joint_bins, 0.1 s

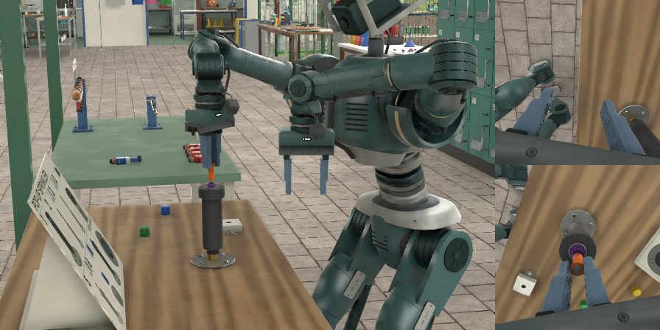R joints 112 12 -103 82 -67 86 136, 471 -10 232, -1 -1 -100, 94 34 -1, 17. L joints 127 52 -119 125 -71 79 -56, 361 200 202, 1 0 -100, 85 -52 1, 60. Torso joints 368. Base. Camera 1274 1575 608, -48 -85 -21, -87 49 -1

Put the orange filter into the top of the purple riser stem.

126 128 127 129 126 126 128 27 128 128 128 128 128 128 128 138 128 128 128 128
